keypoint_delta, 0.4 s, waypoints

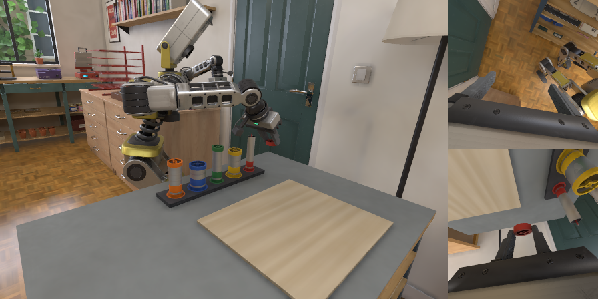R 165 236 803, 46 77 45, -70 0 71, 35. L -20 200 1507, 13 98 -12, -65 0 -76, 110. Base. Camera 427, 1 32 95, 100 -4 0

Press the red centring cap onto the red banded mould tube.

R496476590445500562437500514 L500500500 B500500500
